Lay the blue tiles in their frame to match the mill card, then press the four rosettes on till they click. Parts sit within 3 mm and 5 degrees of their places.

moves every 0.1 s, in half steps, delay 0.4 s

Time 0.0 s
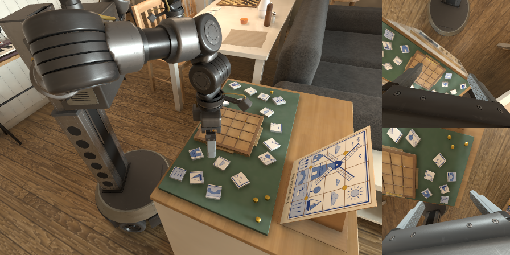C544 R506616359500600500497500400110e457531325 L480598463500600500503500600110e453495515

hold
R500494500 L500494500
R500482500e500482500 L500482500e500482500
R500464500e500464500 L500464500e500464500
R498448501e500450500 L498448501e498450501
R498440501e498446501 L498442501e497448502
R498442501e498448501 L498444501e497450502
R500448500e500450500 L500448500e498450501
R500454500e500452500 L500452500e500452500
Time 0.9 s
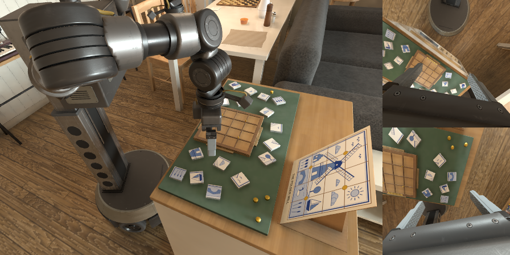C544 R506613359500600500497500400110e457528325 L481594463500600500503500600110e453492516

R500454500e500452500 L502452499e500452500
R500458500e502456499 L500460500e503456498
R500472500e504466499 L500474500e506464495
Le506480495
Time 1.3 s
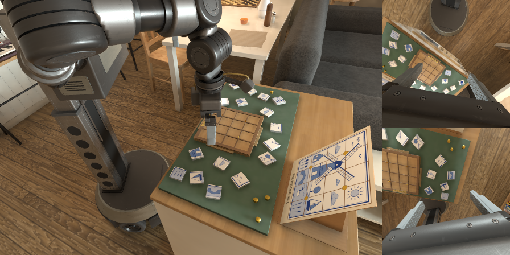C544 R506604359500600500497500400110e456518325 L480585464500600500503500600110e452482516

L500498500
hold
hold
hold
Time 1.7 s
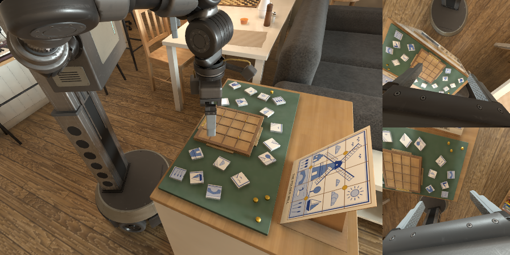C544 R506595359500600500497500400110e457510325 L480576463500600500503500600110e453474516

hold
B502500494
B504500482
B507500468
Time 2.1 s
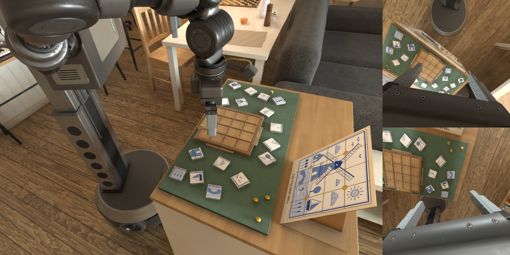C544 R506595359500600500497500400110e457510325 L480576463500600500503500600110e453473515

R499502496 B510500456
B513499445
L499500496 B516499435
R499500498 B518499427
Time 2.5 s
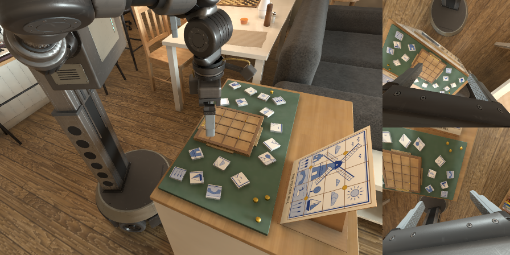C544 R505594357500600500495500400110e455510324 L481576462500600500505500600110e455473514

R499500498 L500500497 B519499424
B519499419
B519498417
B519498419
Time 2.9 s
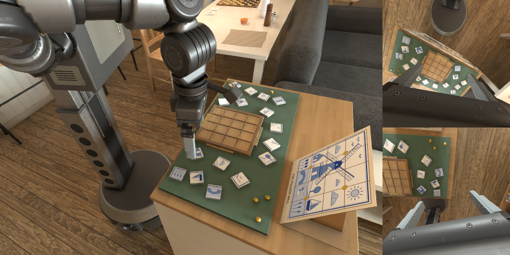C544 R494595339500600500480500402110e440510314 L486576447500600500520500598110e469473502

B518499424
B517499431
B515499438
B513499446
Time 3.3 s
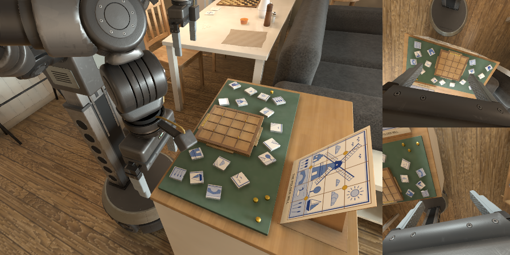C544 R474595316500600500459500409110e415510304 L491576422500600500541500591110e485473481

B510499458
R501498502 B507499470
B504500484
R505498504 L502500506
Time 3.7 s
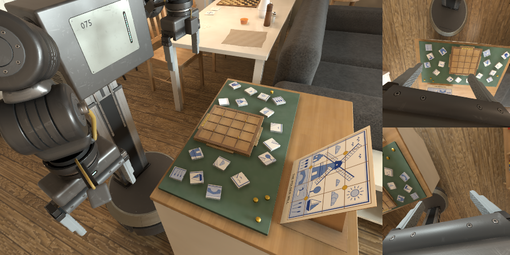C544 R451595300500600500441500419110e391510300 L489576400500600500559500581110e496473459

hold
hold
hold
hold
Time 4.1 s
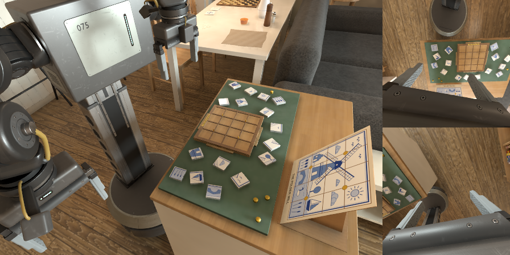C544 R440595294500600500434500425110e380510300 L487576390500600500566500575110e499473448

L501518492500496500460
L504538485500490500460
L507568472500484500460
L510588463500478500460
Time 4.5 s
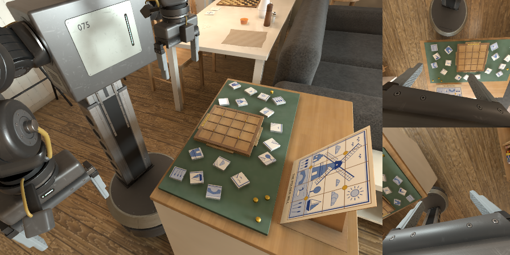C544 R440595294500600500434500425110e381510300 L487576391500600500566500575110e499473448

L512610453500472500470
L512624449500468500500
L512632449500468500500e537606402
L508634451499468498500e547624410
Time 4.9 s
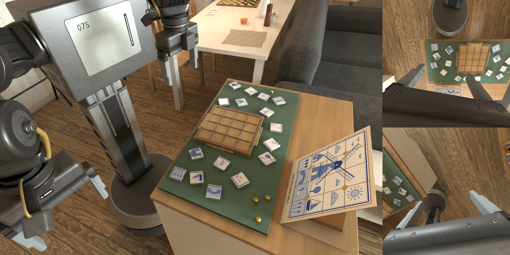C544 R440595294500600500434500425110e381510300 L488582389500600500562500579092e501476443

L511634454499466498500e548634421
L510636457497466500500e547644432
L510638460497466500500e546656445
L508640464499466498500e535656454
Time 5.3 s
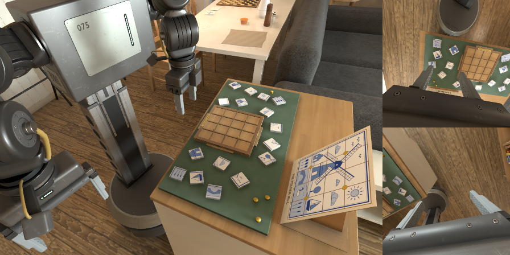C544 R440595294500600500434500425110e381510300 L490605380500600501546499589062e507492425

L508640467499466498500e525658464
L507638472499468498500e511648472
L504624482500472500500e512638486
L503604488500476500500e503614490
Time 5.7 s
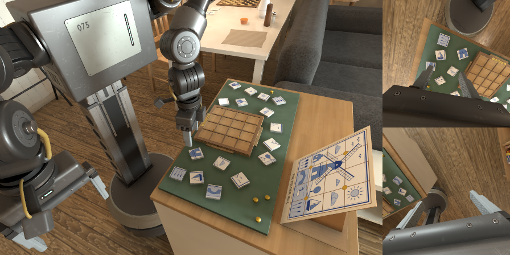C544 R440595294500600500434500425110e381510300 L492630371500600500526500597062e516518412

L502574493499482498500
L500548497499488498500
L500524500
L500510500
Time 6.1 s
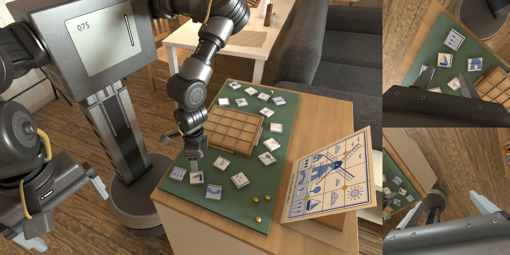C544 R440595294500600500434500425110e381510300 L493656366500600501505499600062e519547406

hold
hold
hold
L498516501498500501500
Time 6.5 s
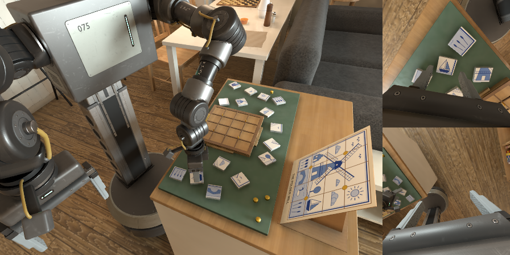C544 R440595294500600500434500425110e381510300 L493667365500600501496499600062e518558405

L498532501e502536506
L498542501e503554508
L500538500
L501528502
L502512499e501518504
